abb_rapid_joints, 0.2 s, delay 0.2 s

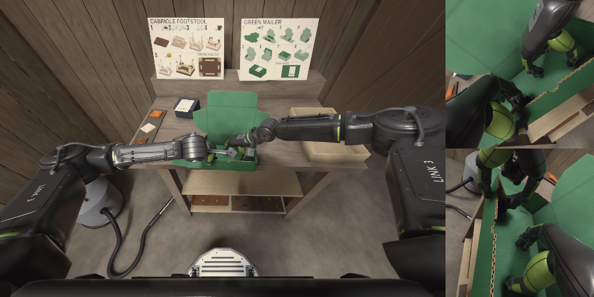R joints 93 31 -118 90 93 -26 -1, 522 -57 877, 1 0 -100, 51 86 1, 54, tips 15 13 124, 24 82 125, 7 82 125, -10 41 66, -21 39 60. L joints 71 31 -86 114 36 -82 78, 469 49 911, 0 0 -100, -99 12 0, 19, tips 15 -33 122, 23 -68 124, 6 -66 122, -10 -40 64, -21 -39 57. Torso joints 443. Base. Head 0 49. Camera 100 0 1409, 66 0 -75, 0 -100 0
T_ROB_R: MoveAbsJ [92.5,30.7,-118.2,89.9,92.7,-25.7,-1.4], vmax, fine, tool0;
T_ROB_R: g_MoveTo 54.2;
T_ROB_R: Set_thumb [14.8,13.1,124.4];
T_ROB_R: Set_index [24.0,82.5,125.0];
T_ROB_R: Set_middle [6.7,82.2,125.5];
T_ROB_R: Set_ring [-10.0,40.6,65.8];
T_ROB_R: Set_little [-21.4,39.3,59.6];
T_ROB_L: MoveAbsJ [70.5,30.6,-86.4,113.7,35.7,-82.1,77.7], vmax, fine, tool0;
T_ROB_L: g_MoveTo 19.3;
T_ROB_L: Set_thumb [14.9,-32.6,121.9];
T_ROB_L: Set_index [22.9,-67.5,123.7];
T_ROB_L: Set_middle [5.9,-66.3,122.5];
T_ROB_L: Set_ring [-9.9,-40.3,63.6];
T_ROB_L: Set_little [-21.2,-39.3,57.0];
Set_torso [443.0];
Set_base [0.0,0.0,0.0];
Set_head [-0.1,48.7];

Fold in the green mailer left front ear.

T_ROB_R: MoveAbsJ [91.4,30.9,-118.5,89.6,92.6,-24.9,-2.2], vmax, fine, tool0;
T_ROB_R: g_MoveTo 54.9;
T_ROB_R: Set_thumb [15.1,12.5,124.1];
T_ROB_R: Set_index [24.0,82.6,125.0];
T_ROB_R: Set_middle [5.9,82.2,125.5];
T_ROB_R: Set_ring [-10.0,40.6,65.9];
T_ROB_R: Set_little [-21.2,39.3,59.7];
T_ROB_L: MoveAbsJ [70.3,30.1,-86.5,114.2,35.2,-82.9,78.3], vmax, fine, tool0;
T_ROB_L: g_MoveTo 0.0;
T_ROB_L: Set_thumb [19.0,-60.8,110.4];
T_ROB_L: Set_index [21.5,-49.8,118.8];
T_ROB_L: Set_middle [5.5,-51.1,117.6];
T_ROB_L: Set_ring [-9.9,-40.3,58.9];
T_ROB_L: Set_little [-20.5,-39.7,54.2];
Set_base [0.0,-0.1,0.0];
Set_head [0.0,48.6];
